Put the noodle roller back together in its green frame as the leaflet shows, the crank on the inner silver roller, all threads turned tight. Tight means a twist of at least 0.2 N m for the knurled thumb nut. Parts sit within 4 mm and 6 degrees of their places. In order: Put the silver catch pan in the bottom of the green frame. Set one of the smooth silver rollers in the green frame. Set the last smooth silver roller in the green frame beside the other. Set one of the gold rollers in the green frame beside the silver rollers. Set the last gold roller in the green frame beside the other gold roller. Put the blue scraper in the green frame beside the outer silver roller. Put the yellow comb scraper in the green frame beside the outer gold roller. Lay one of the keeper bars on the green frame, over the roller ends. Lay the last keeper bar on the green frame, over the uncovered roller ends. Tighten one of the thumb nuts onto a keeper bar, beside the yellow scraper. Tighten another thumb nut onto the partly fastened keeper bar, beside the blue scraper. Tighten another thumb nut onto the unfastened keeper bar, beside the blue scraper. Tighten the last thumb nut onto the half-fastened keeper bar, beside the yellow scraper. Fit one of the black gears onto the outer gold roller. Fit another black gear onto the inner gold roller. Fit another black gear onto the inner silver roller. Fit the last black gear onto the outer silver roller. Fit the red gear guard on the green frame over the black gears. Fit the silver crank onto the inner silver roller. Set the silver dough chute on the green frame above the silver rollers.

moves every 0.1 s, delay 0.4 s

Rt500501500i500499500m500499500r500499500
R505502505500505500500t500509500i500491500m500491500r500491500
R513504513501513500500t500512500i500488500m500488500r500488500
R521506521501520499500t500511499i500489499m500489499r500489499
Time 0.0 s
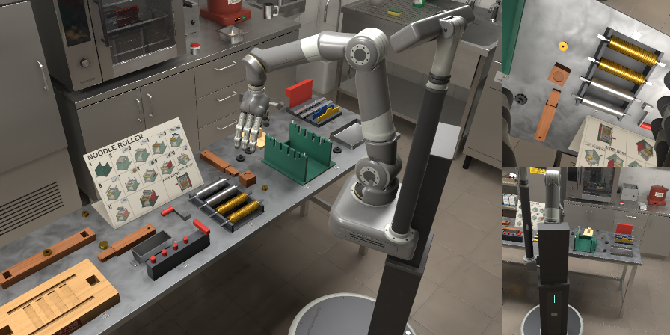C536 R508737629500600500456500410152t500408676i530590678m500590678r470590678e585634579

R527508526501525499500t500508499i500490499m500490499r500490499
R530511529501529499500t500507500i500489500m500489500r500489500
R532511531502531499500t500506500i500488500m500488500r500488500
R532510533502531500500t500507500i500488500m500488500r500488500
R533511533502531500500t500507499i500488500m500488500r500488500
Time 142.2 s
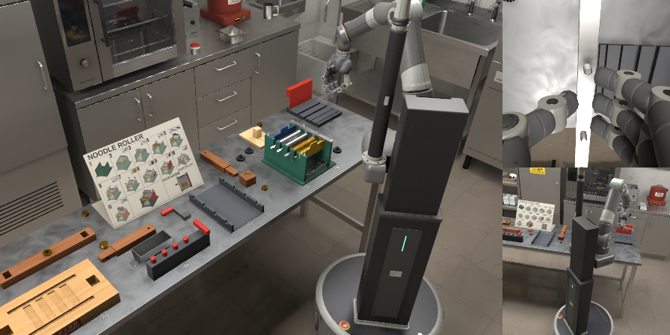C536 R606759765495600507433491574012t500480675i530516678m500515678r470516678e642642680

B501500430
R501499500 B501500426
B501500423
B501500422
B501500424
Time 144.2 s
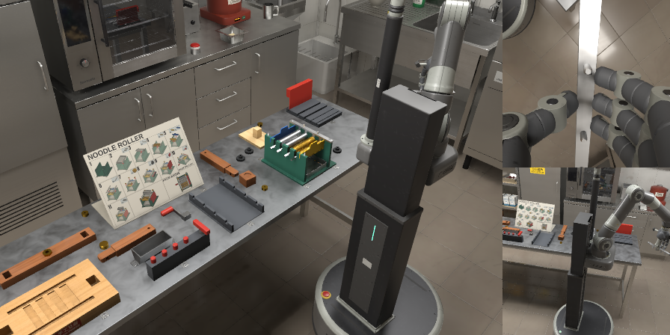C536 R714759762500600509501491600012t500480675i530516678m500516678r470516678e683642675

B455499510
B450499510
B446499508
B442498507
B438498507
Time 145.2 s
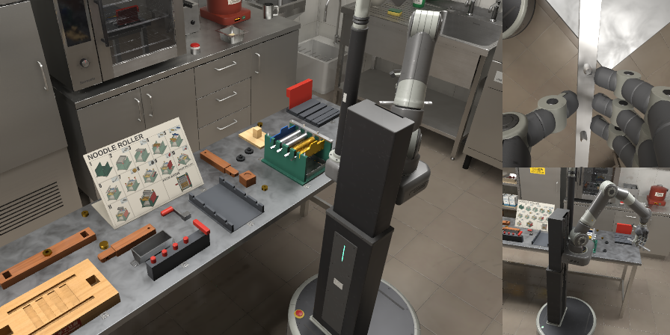C536 R676759734500600509500491600012t500480675i530516678m500515678r470516678e646642646

B427499498
B428499497
B429499498
B430499499
B431499498
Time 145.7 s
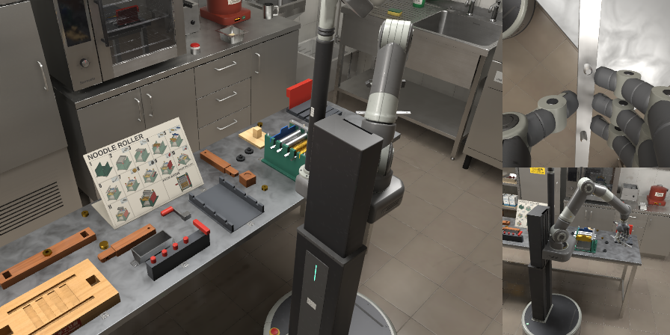C536 R645759710500600509499491600012t500480675i530516678m500515678r470516678e615642622

B434499498
B438499498
B440499498
B444500498
B449500498
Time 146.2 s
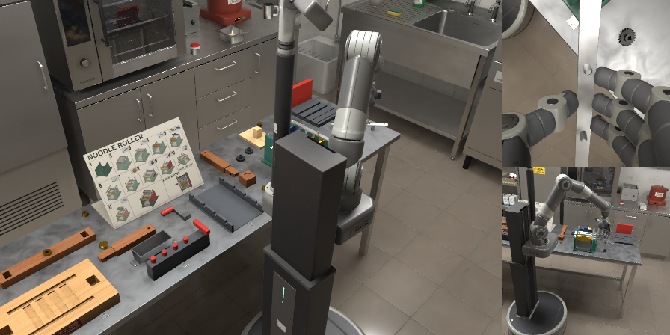C536 R615759685500600509499491600012t500480675i530516678m500515678r470516678e585642597

B454500499
B459500500
Rt500522490r500487495 B464500499
B470500499
B476500499
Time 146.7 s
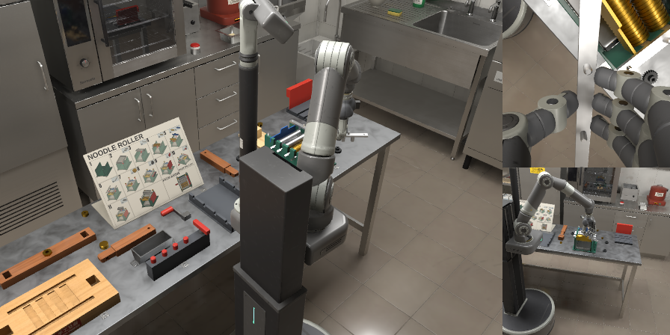C536 R590759664501600509499491600012t500480675i530516678m500515678r470515678e561642577

B482500500
B488500500
hold
B499500504
B501500510
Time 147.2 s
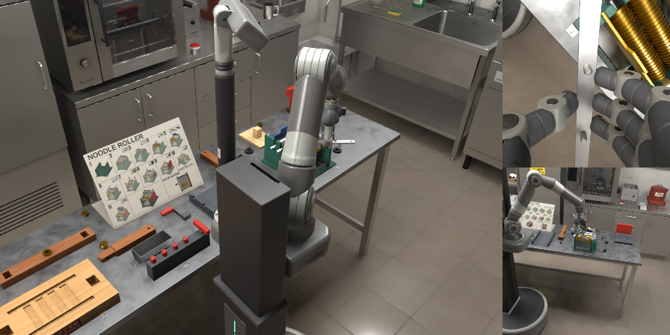C536 R576759652501600509499491600012t500480675i530516678m500515678r470515678e546642565

B500500517
B500500523
R499499500 B500500529
B500500534
B500500540
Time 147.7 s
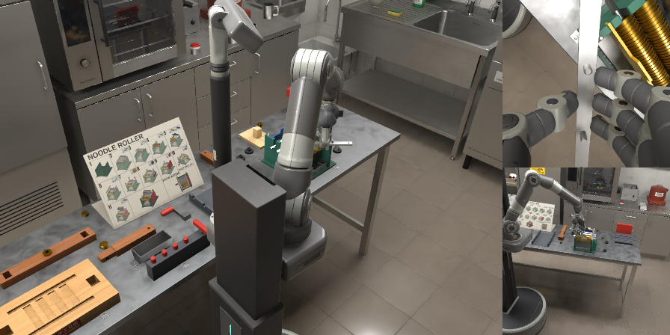C536 R573759651500600509498491600012t500480675i530516678m500515678r470515678e544642563

B500500545
R499500500 B500500551
B500500556
B501499561
B501499565
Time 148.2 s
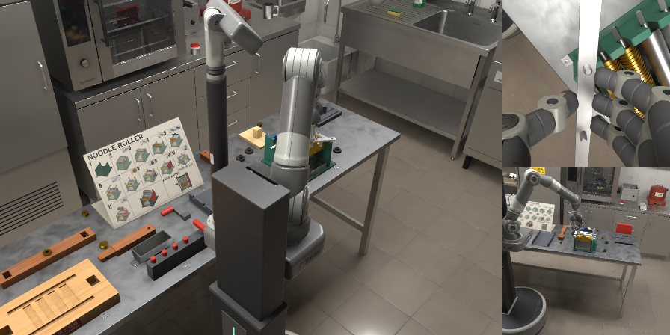C536 R556759656499600509487491599012t500480675i530516678m500515678r470515678e537642566

R500499500 B500499569
B500499572
R499499499 B500499575
B500499578
B500499580
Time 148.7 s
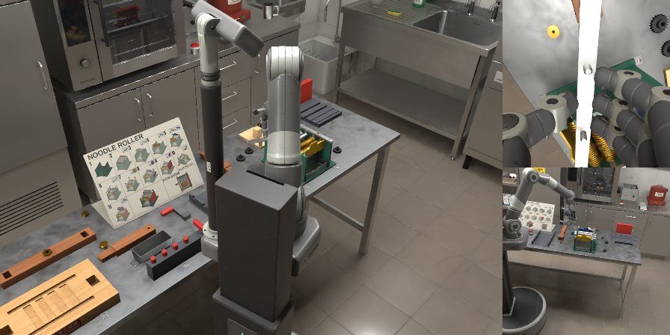C536 R523759661497600509465491593012t500480675i530516678m500515678r470515678e524642569

B500499582
B501499583
B501499584
B500499584
B500499584
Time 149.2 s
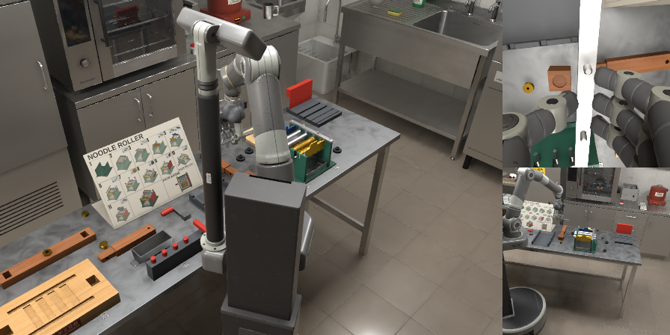C536 R474759654495600507437491578012t500480675i530516678m500515678r470515678e503642567

R500499499 B501499582
B501499582
B501499580
B501499577
B501499575
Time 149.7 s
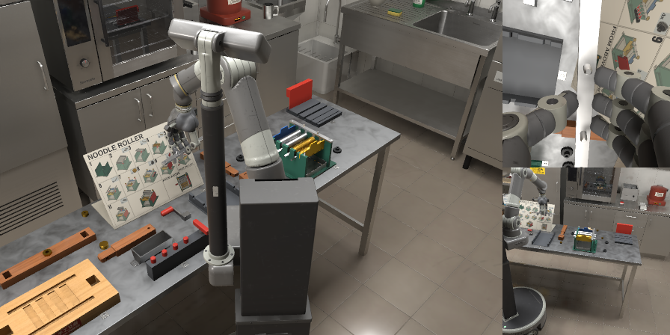C536 R431759632493600505416491554012t500480675i530516678m500515678r470515678e486642559

B501499571
B501499567
B500499563
B500499558
R501499500 B501499553
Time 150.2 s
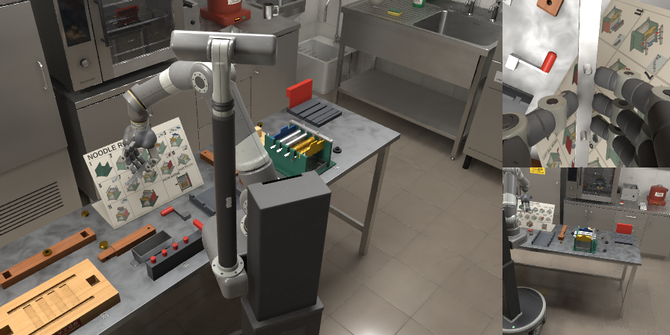C536 R398759601492600503404491527012t500480675i530516678m500515678r470515678e473642547

B501499548
B501499543
B501499537
R501500501 B501499531
B501499525
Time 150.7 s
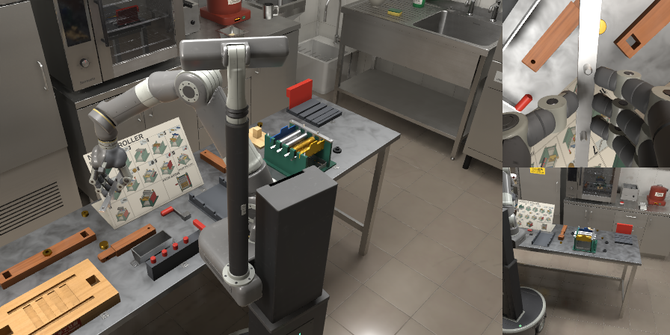C536 R382759574491600501401491506012t500480675i530516678m500515678r470515678e467642538

R500499501 B500499518
R500499501 B500499512
B501499505
hold
hold
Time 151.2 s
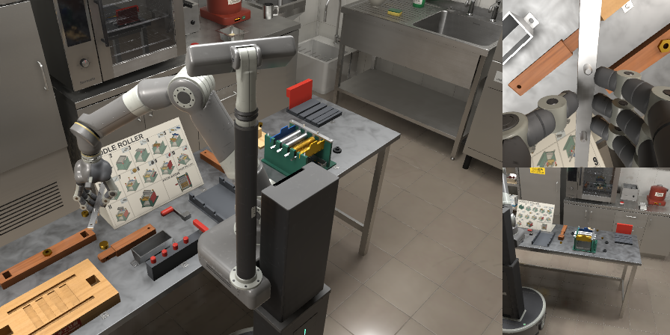C536 R375759556491600500401491493012t500480675i530516678m500515678r470515678e464642531

hold
R511500508500505500500 B500500500
R523500517499510499500
R533500524499513499500
R539500528499516499500
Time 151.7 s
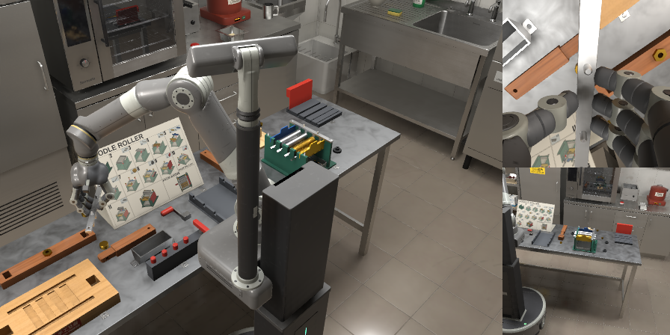C536 R373759553491600500401491491012t500480675i530516678m500515678r470515678e463642530

R542501530499518499500
R544501532499518499500
R544500532499518499500
R544500532499519498500
R544501532499519498500
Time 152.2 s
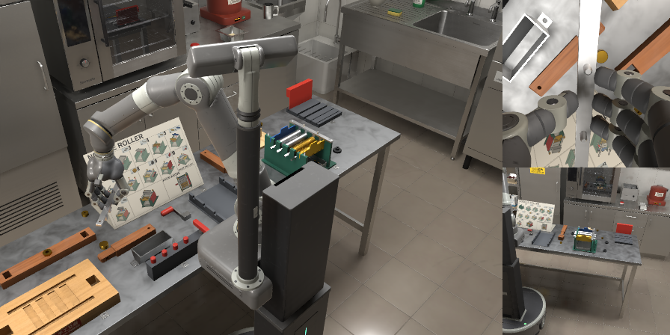C536 R386760562492600500401492510012t500480675i530516678m500515678r470515678e470639531

R544501532499518498500
R544501532500518498500
R544501532500519499500
R544501531500519499500
R544501532500519498500
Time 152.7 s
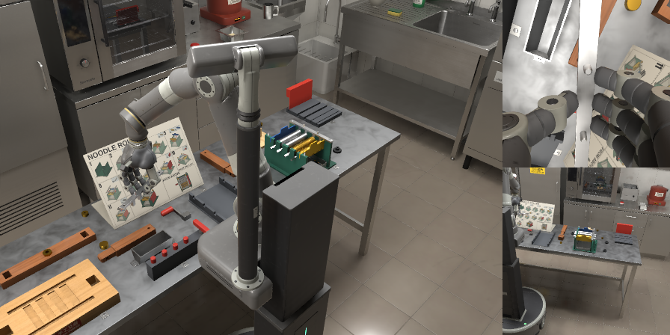C536 R411760580494600500411494544012t500480675i530516678m500515678r470515678e482635533

R544501532500518498500
R543501532500518499500
R543500531500518499500
R544500532500519498500
R544501532500519498500
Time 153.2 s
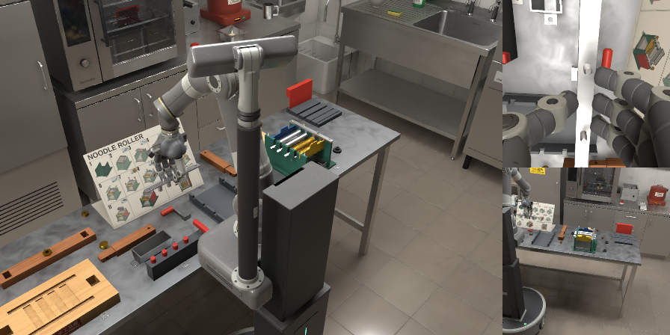C536 R435761598496600501432496573012t500480675i530516678m500515678r470515678e488634535

R543502532500518499500
R543501531501518499500
R544500531501519499500e494505515
R544501531501519499500
R543501532501518499500
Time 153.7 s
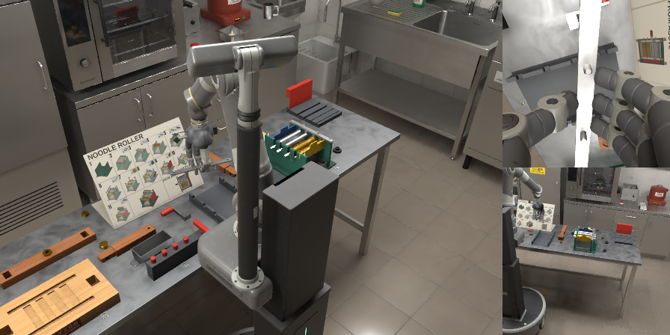C536 R459762616498600502462498592012t500480675i530516678m500515678r470515678e490635540

R544501532501518499500
R544501532501518499500
R544501532501519499500
R544501532501519499500
R544501531501519499500
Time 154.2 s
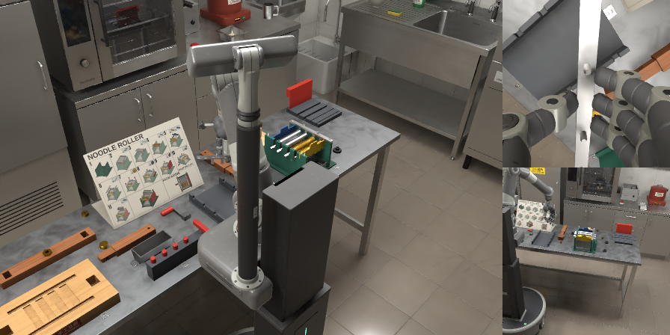C536 R483763633500600502496498600012t500480675i530516678m500515678r470515678e487638550

R544501531502518499500
R543501532502518499500
R544501532502519499500
R544501531502518499500
R541502530502517500500
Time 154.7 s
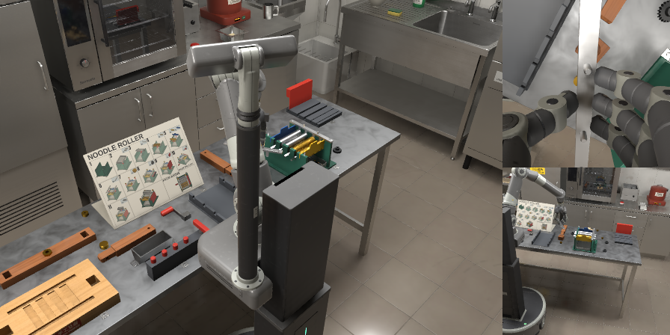C536 R508763651502600502532497595012t500480675i530516678m500515678r470515678e486645566

R535504525502515500500
R528508520502512499500
R518509513501508499500
R510509507501504499500
R504506503
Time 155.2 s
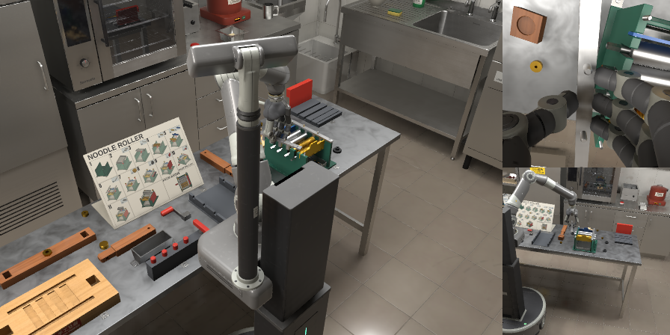C536 R531764669504600503562495578012t500480675i530516678m500515678r470515678e490656584

R500502500501500500500
hold
R500499500
hold
R500501500
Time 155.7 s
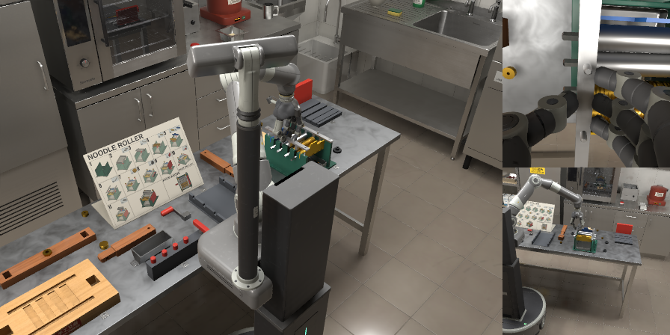C536 R541769675506600504572493569012t500480675i530516678m500515678r470515678e493663592

R499503500
R499504500
R499505500
R500505500
R500505500
R500505500
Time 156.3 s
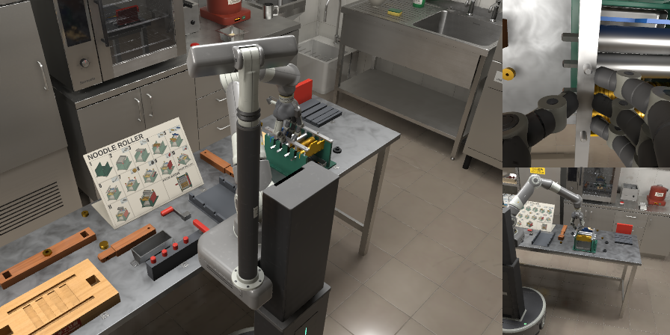C536 R540770675506600504572493569012t500480675i530516678m500515678r470515678e493664592

R500505500
R500505500
R500504500
R500504500
R500505500
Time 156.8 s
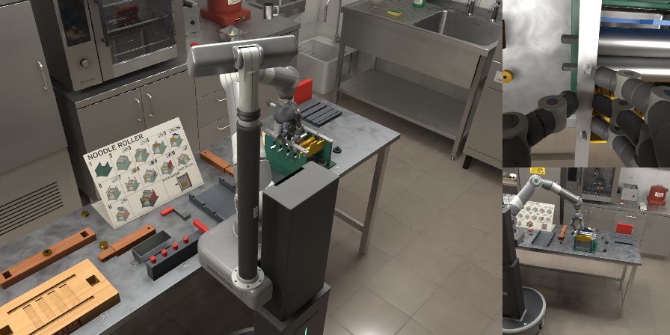C536 R540773676506600504572493569012t500480675i530516678m500515678r470515678e493665593

R500505500
R500504500
hold
R500500499
hold
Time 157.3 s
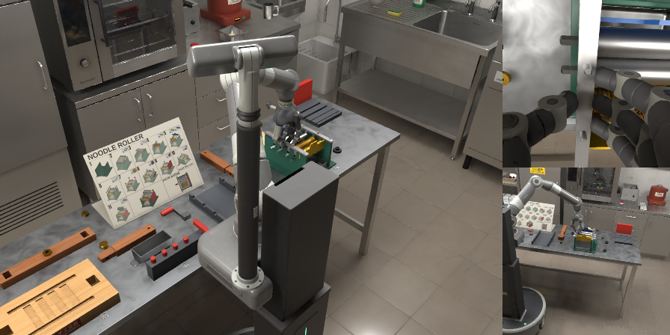C536 R540776676506600504572493569012t500480675i530516678m500515678r470515678e493666594

hold
Rt500517493i500492497m500491496r500490496
Rt500506498i500497499m500497499r500497499
Rt500499500i500501500m500501500r500501500
Rt500498500i500502500m500502500r500502500
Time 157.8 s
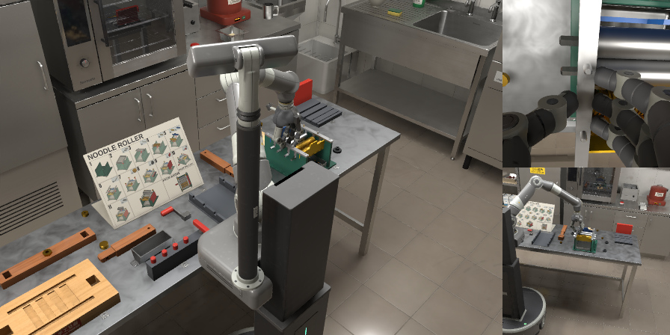C536 R540777676506600504572493569012t500480675i530516678m500515678r470515678e493666594

Rt500497500i500503500m500503500r500503500
R500500500t500497500i500504500m500504500r500504500
Rt500497500m500503500
Rt500499500i500504500m500504500r500504500
hold
hold
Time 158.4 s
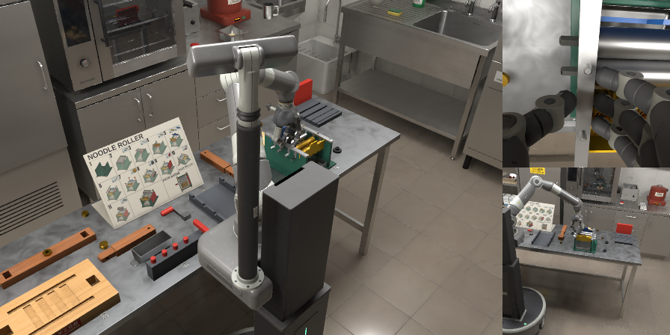C536 R540777676506600504572493569018t500477676i530519678m500518678r470518678e493666594

R500499500
R500495500
R500490500
R500488500t500499500e496498497
R500489500e496498497
R499489500
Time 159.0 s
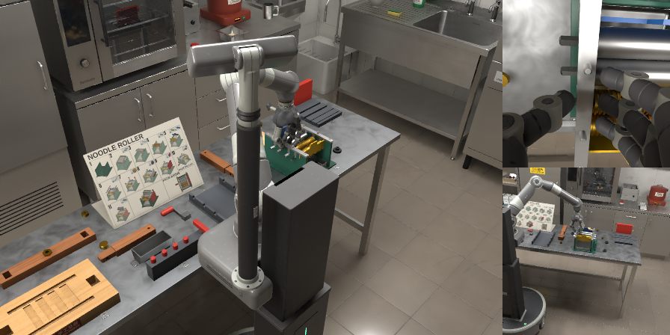C536 R540777676506600504572493569024t500475676i530523678m500523678r470523678e493666594

R500489500
R500493499
hold
hold
hold
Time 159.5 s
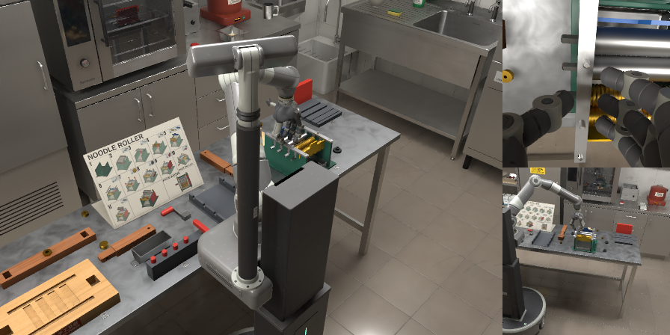C536 R540771676506600504572493569025t500475676i530523678m500523678r470523678e492665592

Rt500497501i500505502m500504501r500506502
Rt500481506i500523504m500519505r500521504
Rt500456506i500557502m500540505r500558502
Rt500441500i500580488m500556500r500580488
Rt500449495i500570480m500550495r500571480
Rt500467493
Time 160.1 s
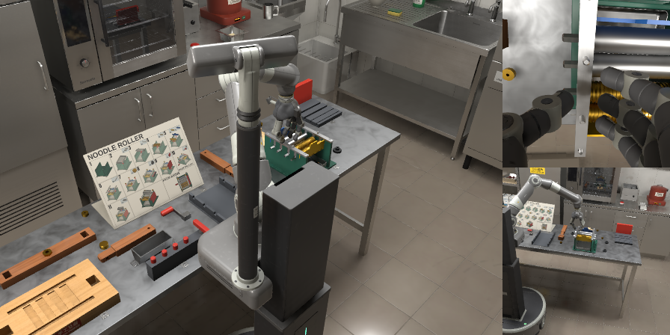C536 R540769675506600504572493569026t500474676i530524679m500523678r470524679e492664592

Rt500485495i500518489r500518488
Rt500493497i500511492r500512491
Rt500497499i500509493
R495496498500499500500t500507500i500507494m500492500r500507495
R486490495500497500500t500512500m500488500
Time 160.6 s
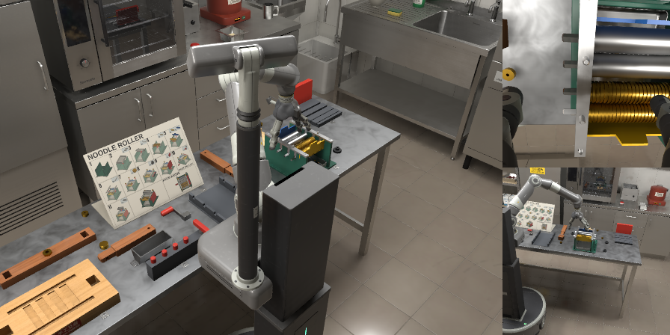C536 R540769675506600504572493569150t500413678i530611667m500587680r470611667e492664592

R475485491500494500500m500489500
R468483488500493499500t500509499m500490499
R464484486499492499500t500507499m500490499
R461486486499491500500t500507499m500489499
R461488485499491500500t500507500m500488500
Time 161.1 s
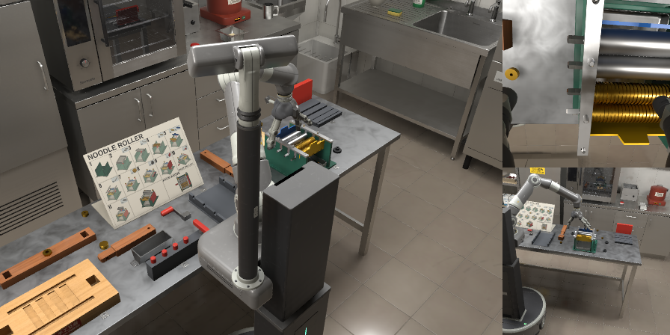C536 R536767674505600505570493571140t500417677i530624657m500580679r470625657e490660587

R461489485499491500500t500507500m500487500
R460489485499491500500t500507500m500487500
R460489485499491499500t500508500m500488500
R461490485499492499500t500509500m500488500
R461490486499492500500t500509500m500488500
